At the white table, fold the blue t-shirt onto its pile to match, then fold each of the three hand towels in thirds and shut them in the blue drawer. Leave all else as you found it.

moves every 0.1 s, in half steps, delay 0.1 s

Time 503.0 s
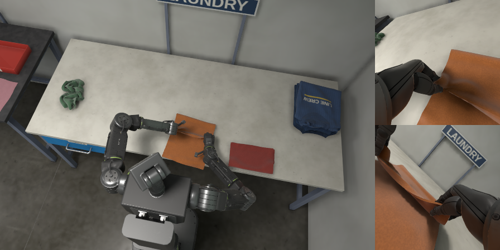C563 R533905435501587550501450587000t514533606i519547607m504544608r489538603l477540592e575866332 L484905449533594500559479422000t509467605i518457606m503457605r489456602l477454592e418823416

L488496486t505504499i499492498m501492500r500494500l500495500
L485496486t504502499i499494498m501495500r500497500l500497500
L484496488t504508499i498489498m501490500r500492500l500494500
L482494487m501493499r500495500l500495500
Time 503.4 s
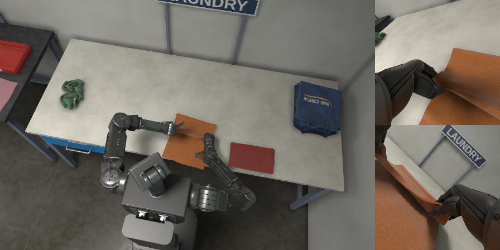C563 R534905435501587550501450587000t514533606i519547607m504544608r489538603l477540592e575866332 L483904447533594500559479422010t513471604i517450604m503448605r489451602l477450592e417823416

L481494488t502512499i498487499m501490499r500491500l500490500e489488502
L480492490t501511499i499487500m501491499r500493500e489486502
L479492492t499511500i499482500m502487499r500490500l500489500e484488501
L477492490t497504501i499484501m502489499l500493500
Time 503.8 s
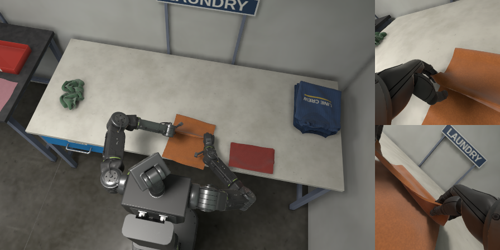C563 R533905435500587550501450587000t515533606i519547607m504544607r489538603l477540592e575866332 L481903446533594500559479422032t515484603i517441602m503438604r489441602l477440592e415822416

L474492491t497506502i498479501m502485499r500490500l501493500
L480490490t498510501i500490502m499490501r500487500l501490500
L486492492i501498502m499496501
Li501504502m499501502
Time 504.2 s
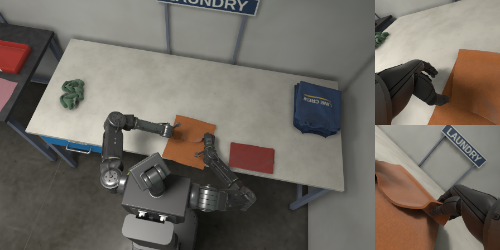C563 R534905435501587550501450587000t514533606i519547607m504544607r489538603l477540592e576866332 L477902444533594500559479422061t512495605i517421604m504422604r489425602l477425592e411820416

Ll499497499
Ll499497499
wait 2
L501494496499514504500t500497500r500501500l500499500
L502488494500528510500t501492500i500503500m500502499r500502500l500501500
